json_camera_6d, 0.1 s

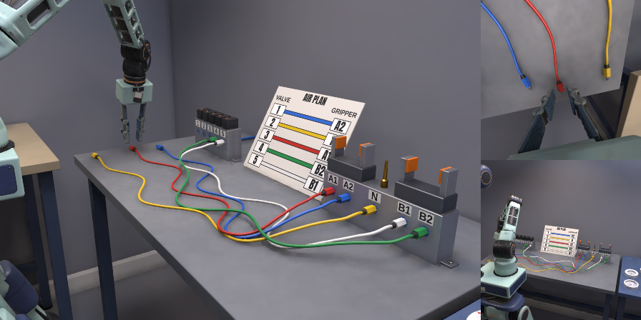R -342 -79 1436, -15 85 50, -82 17 -54, 30. Base. Camera 422, 0 -95 -31
{"arm": {"position": [-0.342, -0.079, 1.436], "rotation": [0.550, 0.491, -0.675, -0.821, 0.173, -0.543], "gripper": 0.030}, "base": [0.000, 0.000, 0.000]}

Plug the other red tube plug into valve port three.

{"arm": {"position": [-0.343, -0.063, 1.443], "rotation": [0.550, 0.491, -0.675, -0.822, 0.173, -0.543], "gripper": 0.030}, "base": [0.000, 0.000, 0.000]}
